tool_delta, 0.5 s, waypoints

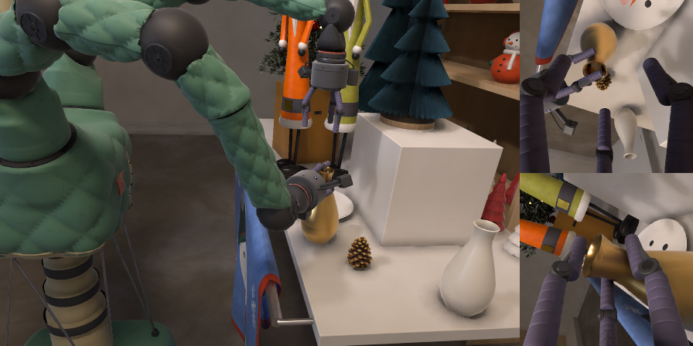R 175 363 841, 51 5 86, 73 50 -47, 43. L 167 249 891, 0 100 0, 51 0 86, 77. Camera 538, 2 40 92, 100 -5 0

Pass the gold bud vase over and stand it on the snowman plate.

R535456523500500500491 L500500500
